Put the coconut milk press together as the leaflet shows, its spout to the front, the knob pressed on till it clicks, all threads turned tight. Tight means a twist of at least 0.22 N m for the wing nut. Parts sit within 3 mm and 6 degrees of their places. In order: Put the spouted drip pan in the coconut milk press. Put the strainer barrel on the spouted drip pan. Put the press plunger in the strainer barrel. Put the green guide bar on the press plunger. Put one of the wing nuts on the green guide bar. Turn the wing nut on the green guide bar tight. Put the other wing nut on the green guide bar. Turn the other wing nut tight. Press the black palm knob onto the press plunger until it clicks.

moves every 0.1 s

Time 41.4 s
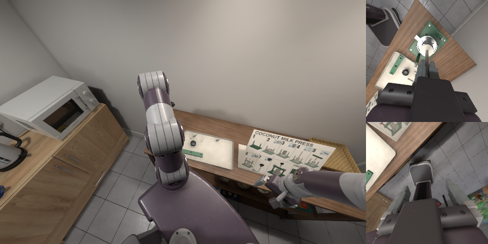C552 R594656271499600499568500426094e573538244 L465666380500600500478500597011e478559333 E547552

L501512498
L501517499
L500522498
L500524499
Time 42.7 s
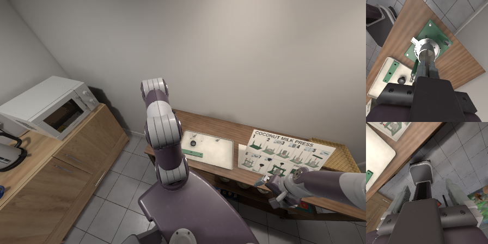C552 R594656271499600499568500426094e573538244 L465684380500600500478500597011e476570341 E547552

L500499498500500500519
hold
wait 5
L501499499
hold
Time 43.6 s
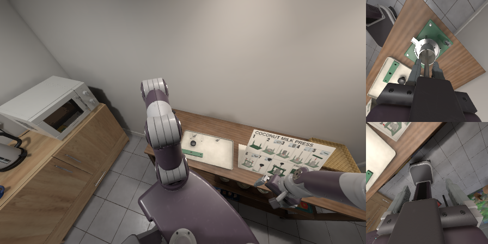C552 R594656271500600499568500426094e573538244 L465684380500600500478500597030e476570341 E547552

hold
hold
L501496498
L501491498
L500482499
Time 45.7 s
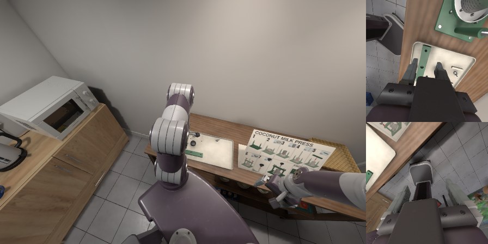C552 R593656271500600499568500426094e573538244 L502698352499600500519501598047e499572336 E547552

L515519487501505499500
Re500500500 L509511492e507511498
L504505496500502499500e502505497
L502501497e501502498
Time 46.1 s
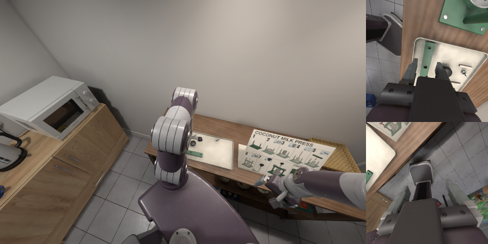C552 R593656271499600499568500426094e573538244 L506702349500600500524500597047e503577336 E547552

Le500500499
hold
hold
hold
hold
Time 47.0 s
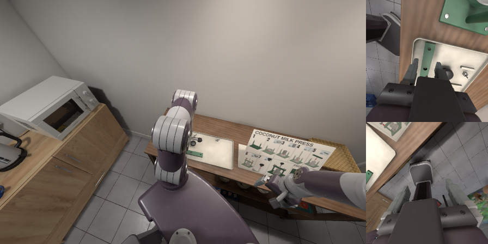C552 R593656271499600499568500426094e573538244 L506706349500600499523500597044e503580337 E547552

Re500500502 L499520500e500520499
Re500500502 L499520500e500521499
Re501500501 L499517500e500518499
L500513499e500514500
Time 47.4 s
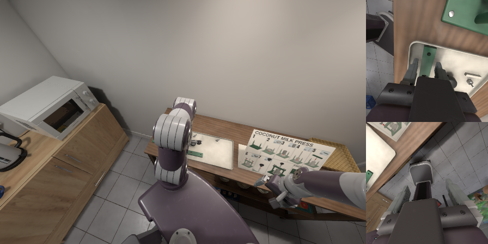C552 R593656271499600499568500426094e573538244 L506715350500600500523500597044e502589337 E547552

Re498502499 L500508499e500509498
L500503498e500505496
Re500500500 L500500500e500501497
hold
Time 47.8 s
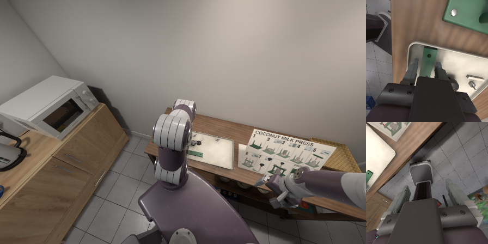C552 R593655271499600499568500426094e573538243 L506716350500600500523500597044e502590336 E547552

hold
hold
L500499499500500500460
L500499499500500500460
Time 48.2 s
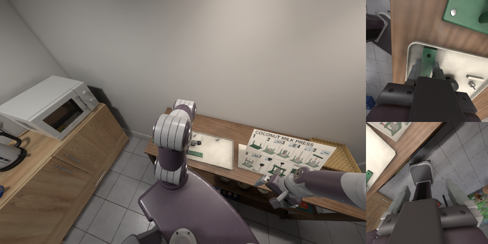C552 R593655271499600499568500426094e573538243 L506716350500600500523500597030e502590336 E547552

L499499499500500500468
hold
hold
L500499499
hold
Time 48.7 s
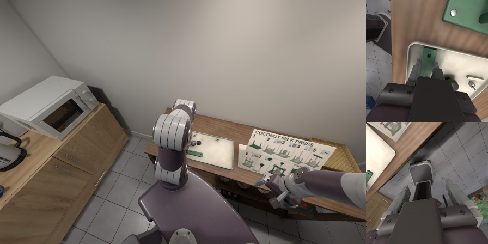C552 R593655271499600499568500426094e573538243 L506716350500600500523500597029e502590336 E547552

hold
L500496499
L499491499
L498480500
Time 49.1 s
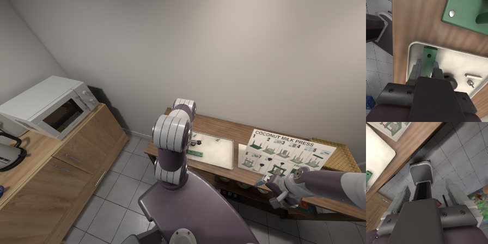C552 R593655271499600499568500426094e573538243 L505713350500600500523500597029e502589335 E547552

L494470502
L483461506500501500500
L472456511
L462456515499501501500
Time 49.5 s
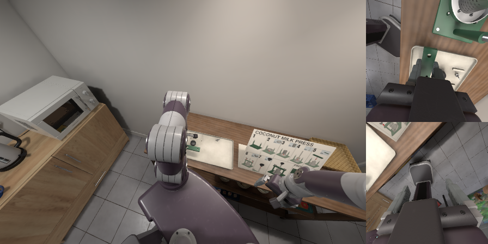C552 R593655271499600499568500426094e573538244 L499699353501600501524499597029e496576330 E547552

L454459519499501501500
L451460520499501501500
L450460521500501501500
L450460521500502501500
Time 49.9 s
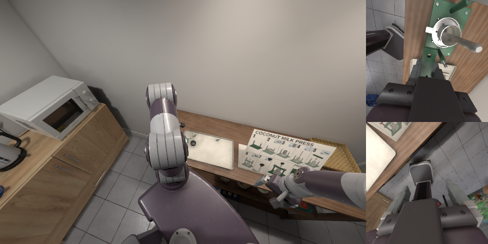C552 R594655271499600499568500426094e573538243 L479681362501600501526499597029e484565326 E547552

L451460520
L454462519500501501500
L458466517500501501500
L466473514
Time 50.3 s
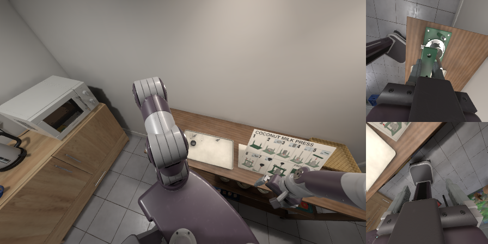C552 R594655271499600499568500426094e573538243 L457664371501600501528499596029e477559324 E547552

L475480510500501501500
L486487506
L493492503
hold
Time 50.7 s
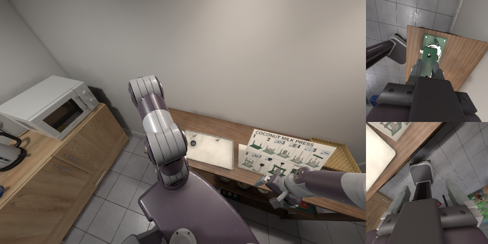C552 R594655271499600499568500426094e573538243 L452660373500600501529500596029e474558325 E547552

hold
hold
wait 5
L501499501
L503500505
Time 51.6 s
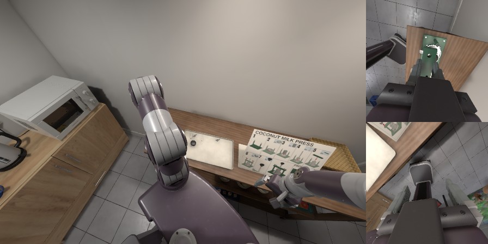C552 R594655271500600499568500426094e573538243 L452660374500600501529500596029e474558325 E547552

L505503512
L506505518500501499500
L506507517
L505509513
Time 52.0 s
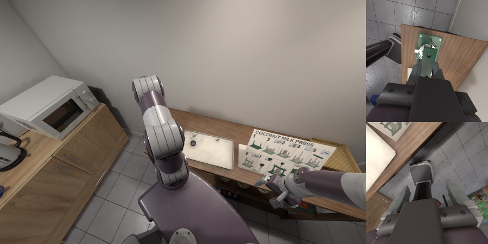C552 R594655271500600499568500426094e573538243 L454663381500600500530500595029e474562330 E547552

L504509507
L502509502
L501510499
L500512498500500500500
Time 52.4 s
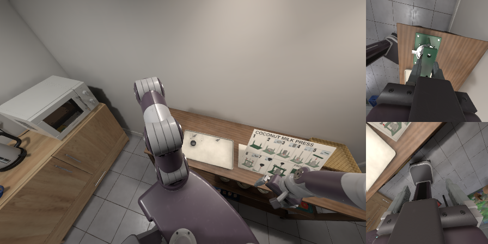C552 R594655271499600499568500426094e573538243 L455668383500600500530500595029e473565334 E547552

L500516498
L500521499
L500521499
L500519498
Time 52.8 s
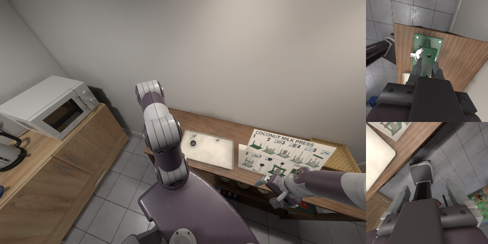C552 R594655271500600499568500426094e573538243 L455676383500600500530500595029e472570337 E547552

L501514498
L501510498
L500510498
L500511498
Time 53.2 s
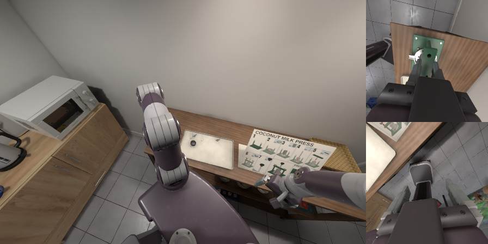C552 R594655271499600499568500426094e573538243 L455683383500600500529500596029e471574339 E547552

L500512498
L500512499
Re500500501 L500508499e500510501
L500504499
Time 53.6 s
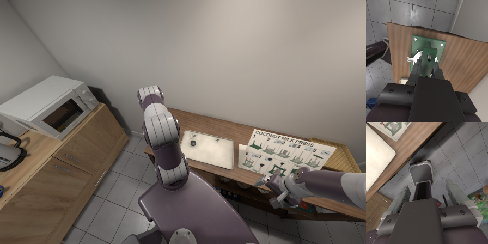C552 R594655271499600499568500426094e573538243 L455688383500600500530500595029e471578340 E547552

hold
hold
hold
L501501498500500500515
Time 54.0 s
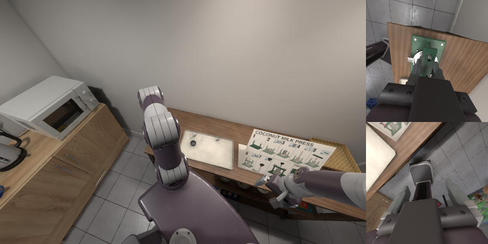C552 R593655271499600499568500426094e573538244 L455688383500600500530500595031e471579340 E547552

hold
hold
L500499499
hold
hold
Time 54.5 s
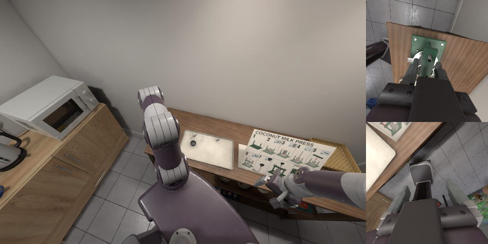C552 R594655271499600499568500426094e573538243 L455689383500600500530500595044e471579340 E547552

L500495499
L500490499
L500480499
L500469499
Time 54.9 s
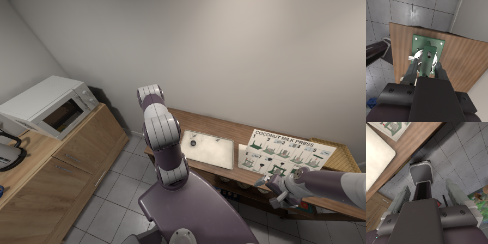C552 R594655271500600499568500426094e573538243 L455685383500600500530500595044e472576339 E547552

L502456499
L505447498500499500500
L515449497500498500500
L528458497499496500497
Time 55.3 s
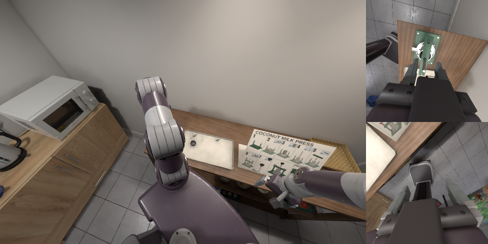C552 R594655271500600499568500426094e573538244 L459662382500600501528499596044e476563331 E547552

L543479496499494500500
L554499496499493499500
L560514495500492499500
L561522494500492499500
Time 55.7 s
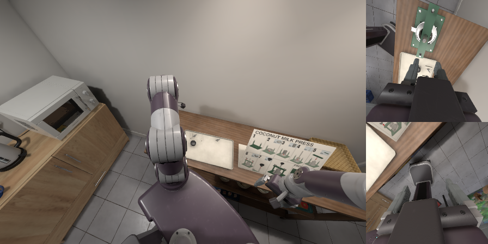C552 R593655271500600499568499426094e573538243 L482663381499600500517500599041e486560329 E547552

L561525494500492499500
L561525494500492499496
L560525494500492499500
L560526494500492499500
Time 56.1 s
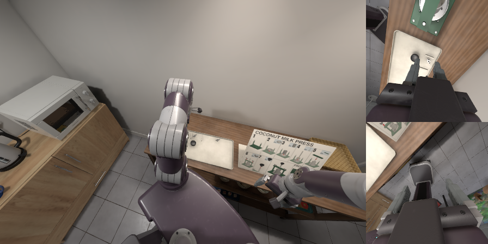C552 R593655271500600499568500426094e573538243 L508674379499600499504501600037e498565333 E547552

L561526494501491499500
L561526494501491499500
L561526494501492499500
L560526493500492499496
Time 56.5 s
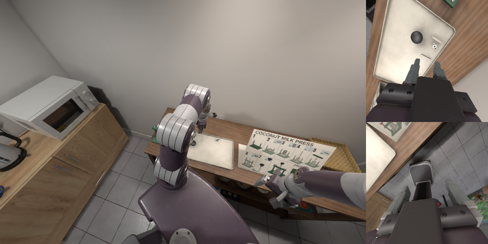C552 R593655271500600499568500426094e573538243 L534686377498600500492500600036e513574337 E547552

L560525494500492498500
L559525494501492498500
L556524494501492499500
L550521495501493499500
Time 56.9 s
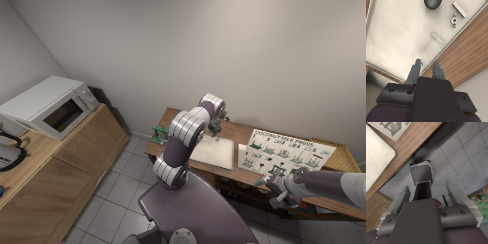C552 R593655271500600499568500426094e572538243 L558697375498600499480500598033e528587338 E547552

L540517496501495498500
L529512496501496498500
L518507497
L509503498500499499500
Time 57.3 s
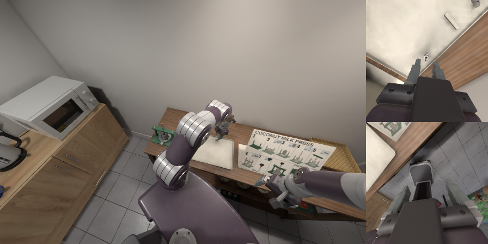C552 R593655271499600499568500426094e572538243 L569701374499600500475500597033e536595337 E547552

L504501500
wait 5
L499499499
hold
hold
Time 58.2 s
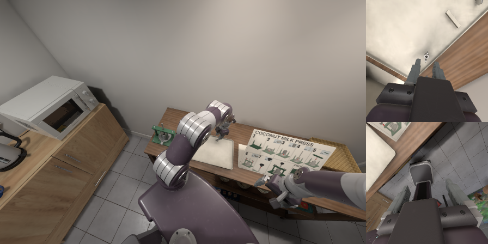C552 R593655271499600499568500426094e572538243 L570702374500600500475500597033e536596338 E547552

L499499499
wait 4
Re501500502 L499502499500500500492e499506498
L499506499500500500478
L500513499501501500500
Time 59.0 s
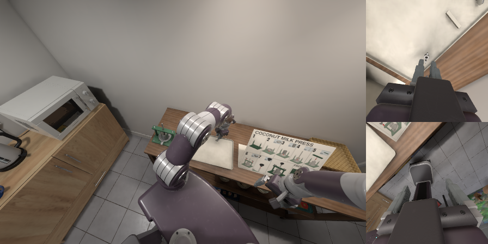C552 R593656271499600499568500426094e573538244 L569704374500600499475500597011e536598337 E547552

L500519498
L500521498
L500518499
L499512499
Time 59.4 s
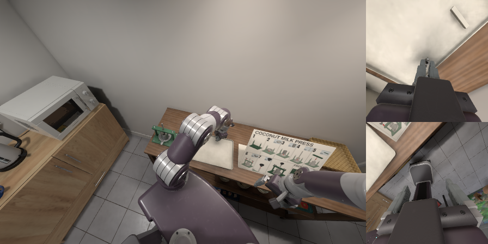C552 R593656271499600499568500426094e572538243 L570712374499600500475500597011e537605338 E547552

L499505499500500499503
hold
L499500499500500500495
hold
